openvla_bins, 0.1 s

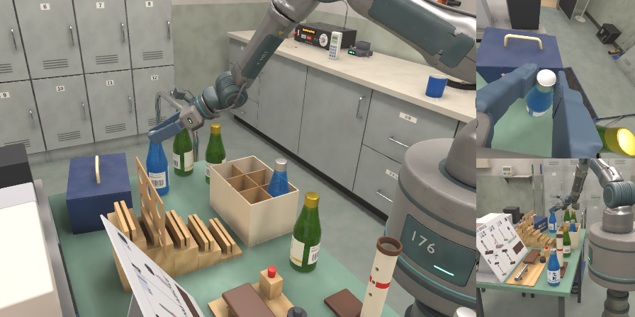R -232 -71 1079, -86 44 24, 0 -47 88, 28. Base. Camera 628, 3 -89 -46

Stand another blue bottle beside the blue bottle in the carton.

133 118 121 127 126 127 0 128 128 128
